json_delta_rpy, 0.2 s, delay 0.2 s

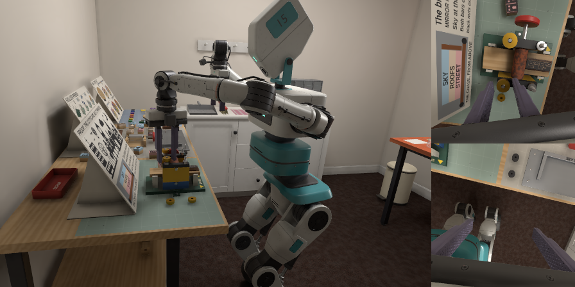R 262 -216 1082, 0 0 -100, 0 -100 0, 128. L 548 133 970, 0 0 -100, -98 -20 1, 40. Base. Camera 676 1054 1327, -30 -90 -31, -95 29 5

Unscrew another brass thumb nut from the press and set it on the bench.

{"left": {"position": {"x": -0.1, "y": -0.2, "z": 0.7}, "rotation": {"roll": 0.0, "pitch": 0.2, "yaw": -24.7}, "grip": 0.00}}
